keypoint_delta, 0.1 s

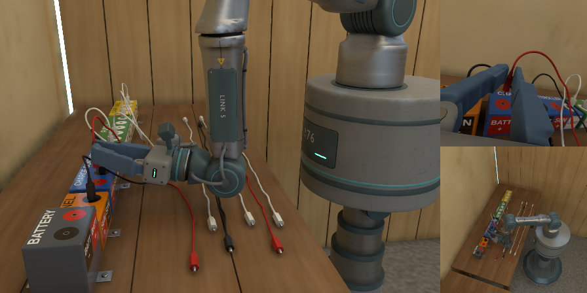R -234 254 695, -98 -16 8, 8 2 100, 11. Base. Camera 1160, 0 34 94, 100 0 0

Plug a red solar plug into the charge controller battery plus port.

R500505501501500511500499489 B500500500
